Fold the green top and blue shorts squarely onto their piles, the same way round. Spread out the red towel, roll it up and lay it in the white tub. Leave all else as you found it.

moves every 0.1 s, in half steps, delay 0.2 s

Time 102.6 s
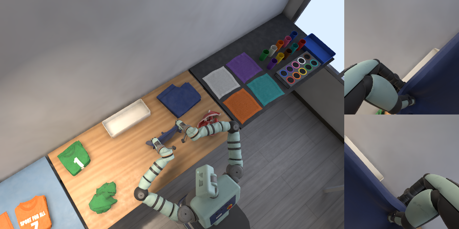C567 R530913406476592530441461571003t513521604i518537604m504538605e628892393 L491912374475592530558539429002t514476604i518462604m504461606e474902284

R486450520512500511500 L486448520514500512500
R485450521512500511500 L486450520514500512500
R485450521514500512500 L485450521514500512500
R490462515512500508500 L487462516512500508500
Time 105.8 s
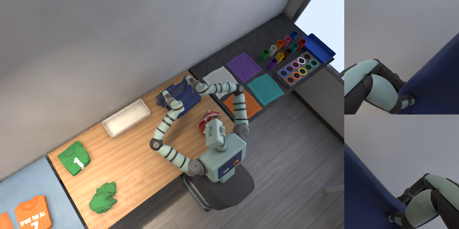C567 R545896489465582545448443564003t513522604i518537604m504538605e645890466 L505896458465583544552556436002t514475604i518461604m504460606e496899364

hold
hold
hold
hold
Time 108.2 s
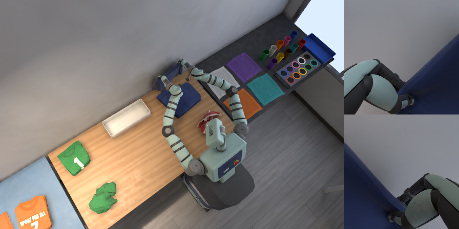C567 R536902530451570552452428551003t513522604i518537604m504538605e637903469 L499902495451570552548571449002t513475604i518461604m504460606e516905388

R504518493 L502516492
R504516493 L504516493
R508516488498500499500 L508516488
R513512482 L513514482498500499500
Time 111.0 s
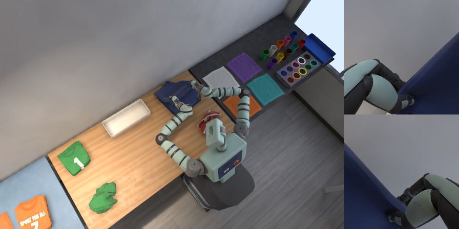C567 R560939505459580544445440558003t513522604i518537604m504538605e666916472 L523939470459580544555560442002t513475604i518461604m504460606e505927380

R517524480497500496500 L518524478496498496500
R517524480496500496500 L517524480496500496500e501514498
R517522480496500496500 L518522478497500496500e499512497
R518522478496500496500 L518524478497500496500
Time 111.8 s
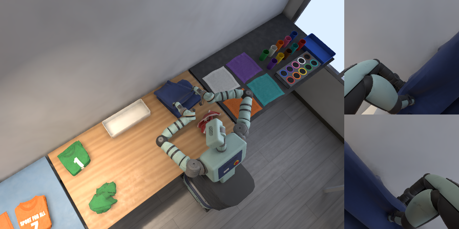C567 R568951496463585538441447561003t513522604i518537604m504538605e672917470 L531951461464585538559553439002t513475604i518461604m504460606e506936380

R500496496500500500500
hold
hold
hold
hold
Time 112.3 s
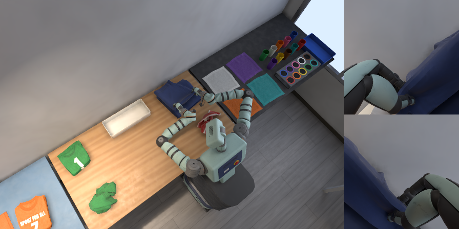C567 R569953495464585538441448562003t513522604i518537604m504538605e673918470 L532953460464585538559552438002t513475604i518461604m504460606e506938379

R499494497 L498496495
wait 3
R503498490 L502498492
R504500484 L505500487
R505500485 L506502483
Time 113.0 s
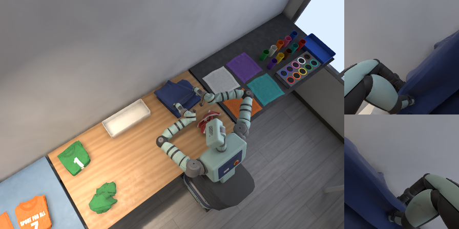C567 R569952495464585538441448562003t513522604i518537604m504538605e673918470 L532953460464585538559552438002t513475604i518461604m504460606e506938379

R505500485 L505502485
R506502483 L505500485
R505502485 L505502485
R505504487 L505504489
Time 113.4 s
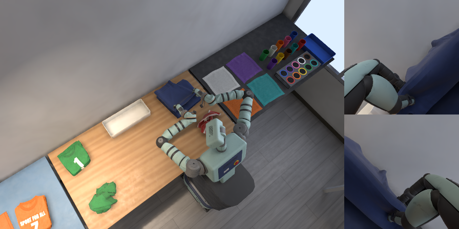C567 R570953493464585538441448562003t513522604i518537604m504538605e674918470 L533954458464585538559552438002t513475604i518461604m504460606e506940378

R505506491 L505506491
R504506493 L505506491
R505506491 L505506491
R505506491 L505508491e500500500
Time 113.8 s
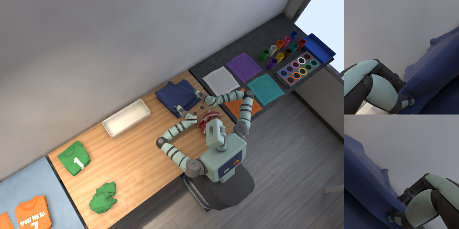C567 R571955490464585538441448562003t513522604i518537604m504538605e674919470 L534955456464585538559552438002t513475604i518461604m504460606e506942378

R504506493 L505508491
R503504495
hold
hold
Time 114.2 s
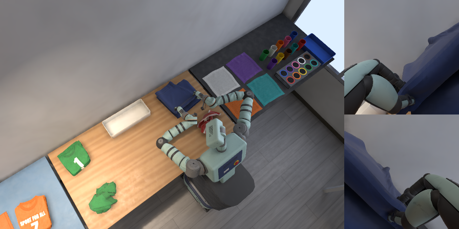C567 R572957489464585538441448562003t513522604i518537604m504538605e675920470 L535957455464585538559552438002t513475604i518461604m504460606e506943378

hold
R503498495 L504498493
R506496492 L507498490
R506496492 L508498488
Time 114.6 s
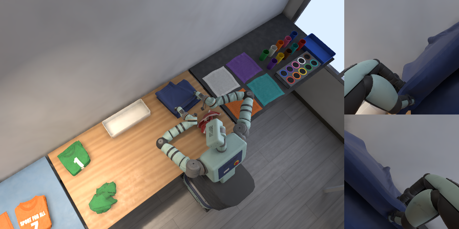C567 R572957489464585538441448562003t513522604i518537604m504538605e675920470 L535957454464585538559552438002t513475604i518461604m504460606e506943378

R507494490 L508496488
R508494488 L508494488
R507494490 L509494487
hold
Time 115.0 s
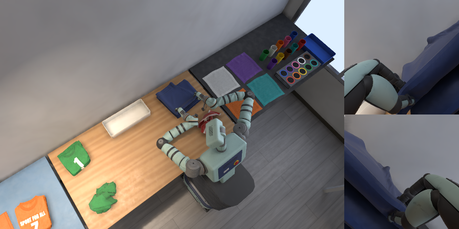C567 R574957487464585538441448562003t513522604i518537604m504538605e676920469 L537957453464585538559552438002t513475604i518461604m504461606e507945378

R503496495 L503496495
hold
hold
hold
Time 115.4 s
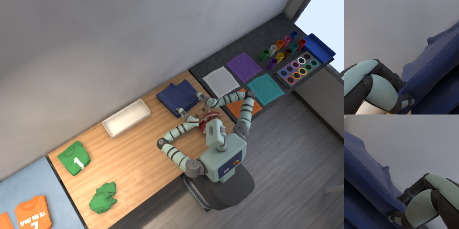C567 R574957487464585538441448562003t513522604i518537604m504538605e677919469 L538957452464585538559552438002t513475604i518461604m504461606e507946378

Rt504537484i496480487m501489493 L502494496498500499500t504464482i496522486m501513492
R500492496498500499500t502523494i499495497m500503499 Lt502478493i499506497m500499498
Rt500494502i501524504m499529503 L503492495498500499500t499508502i501478504m499473502
R502492496499500497500t500475501i501538503m500542501e493490501 L503490495t499527501i500462502m500459500
R502492496t500469500i499542499m500536499 L501492494498500499500t499534499i500458498m500464498
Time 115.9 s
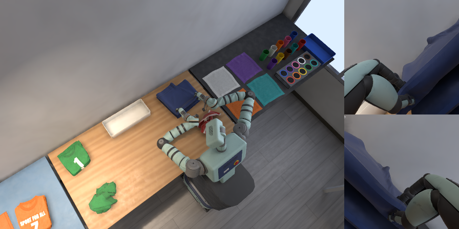C567 R574956486464586537441448562008t513524604i518544606m503546606e677919469 L538956451464586537559551438007t514474604i518456606m503453607e508946378

R500490496498500499500t500477498i499528497m501519497 L500492496497500496500t500525498i499472497m501481498
R500492496496500498500t500491499i499512498m500508498 L502492496t500510498i499489498m500492498
R502492496t500498499i500502499 L502492496
R502492496499500497500 L503492495498498499500
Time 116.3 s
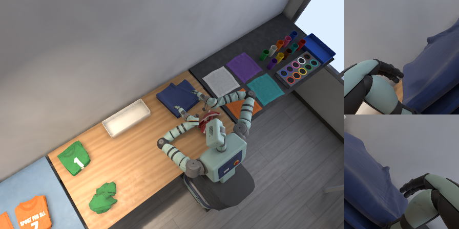C567 R575955486465587536440450563073t513496605i518583605m503581606e677917469 L538956451466587535560549437074t513504605i518417605m503419606e508946378

R501492494 L503492495
R501492494499500497500 L503492495498500499500
R503492495 L503492495499500497500e496490500
R503492495498500499500 L504492493499500497500
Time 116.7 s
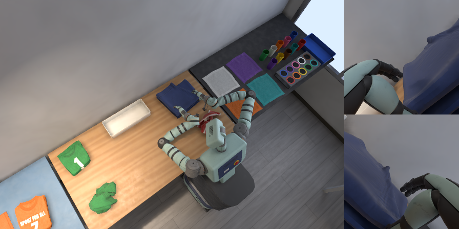C567 R575955486467588535440452563075t513496604i518583605m503583605e677916469 L539955451466588534561548437076t513505604i518417605m503417605e509947379

R503492495496500498500 L504492493498500499500
R503494495 L503494495496500498500
R503494495499500497500 L503494495
R503492495499500497500 L504494493499500497500
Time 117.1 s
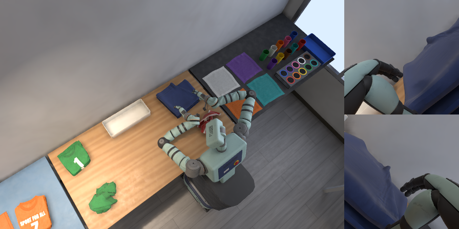C567 R576954485468589533439454564075t513495604i518583605m503583605e678915468 L539954450468589533561546436076t513505604i518417605m503417605e509946379

R503492495498500499500 L504494493
R503492495498500499500 L504492493498500499500
R503494495 L504492493
R503494495499500497500 L503494495498500499500
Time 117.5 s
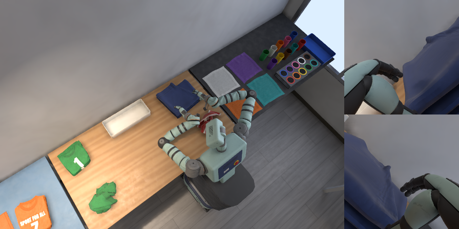C567 R576953484469589532438455565075t513495604i518583605m503583605e678914468 L540953449469589532562545435076t513505604i518417605m503417605e509946379

hold
R499496497
hold
R499494497 L502494496
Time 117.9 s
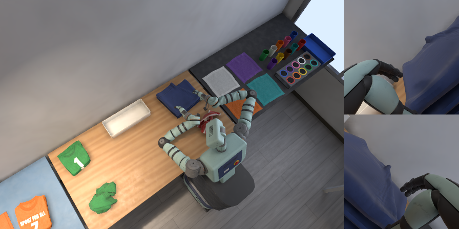C567 R577953484470590532438457565075t513495604i518583605m503583605e678913468 L540953449469590531562543435076t513505604i518417605m503417605e510947380

R500482496496500498500 L503482495499500497500
R504468493496500496500 L502468492496500494500
R504462493494500495500 L503462490495500493500e495468509
R502462492494500495500 L505462491495500493500e487444509
R503462495494498495500 L504462493495500493500e484434505
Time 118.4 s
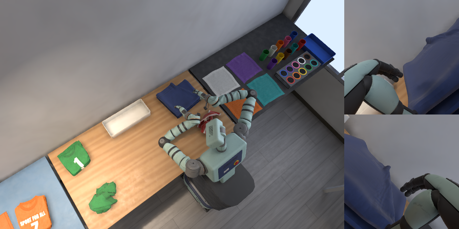C567 R577950483472591530437459566075t513495604i518583605m503583605e678911468 L540950449471591530563541434076t513505604i518417605m503417605e511946381

R501462494494500495500 L501462489495500493500t500499500e482434500
R494466486491504491500 L484464478491504491500e471442481
R487470478488504489500 L465468471488506489500e460452464
R482470473486506488500 L456470467486506488500e458454454
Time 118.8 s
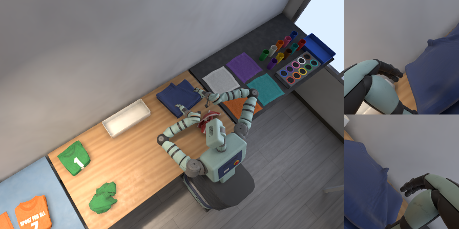C567 R578942482475594525435465568075t513495604i518583605m503583605e678907467 L541942447476594526565535432076t513505604i518417605m503417605e507931382

R484470474486506488500 L456470467486506488500e462458452
R483468476488506489500 L458468468486506488500
R486470475488506487500 L458470468486506488500
R484472474487506487500 L458470468486506488500
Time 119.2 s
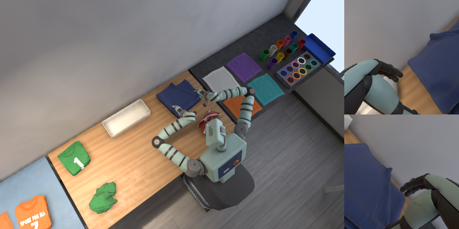C567 R575936477485598516436478573075t513495604i518583605m503583605e671902468 L533936441485597517564522427075t513504604i518417605m503417605e498920372

R484472474486506488500 L456472467486506488500
R485470477486506488500 L455472469486506488500
R487472478488506489500 L461472471488506489500
R492482485 L478482482492502494500
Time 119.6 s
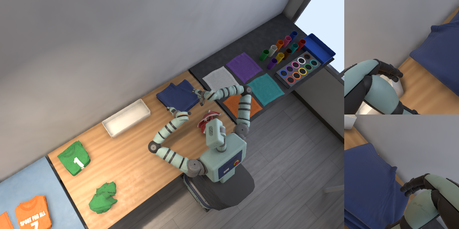C567 R572930472494600506438492578075t513495604i518583605m503583605e662897468 L523930434495600506562508422075t513504604i518417605m503417605e492917362

R496492494498500499500 L495492493
L501496498500500500500
R503496499500500500500 L503496499
hold
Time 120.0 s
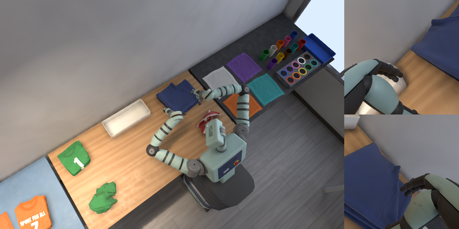C567 R570927469500600500440500580075t513495604i518583605m503583605e657894468 L518927430501600500560500420075t513504604i518417605m503417605e490915358

hold
hold
R503498499 L503498499
R504500502
hold
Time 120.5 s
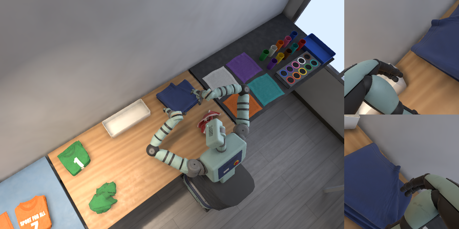C567 R570927469500600500440500580075t513495604i518583605m503583605e657893468 L518927430501600500560500420075t513504604i518417605m503417605e490915357

hold
hold
B500501500
B499505500
L501496498 B497510500
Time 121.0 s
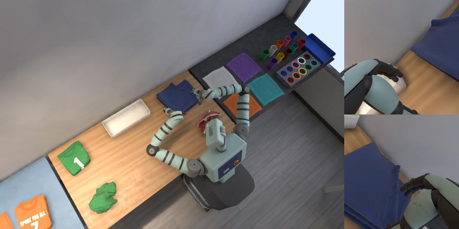C567 R570927469500600500440500580075t513495604i518583605m503583605e657894468 L518927430501600500560500420075t513504604i518417605m503417605e490915358

B495516500
R497494492 B494522500
B493527499
B492531499
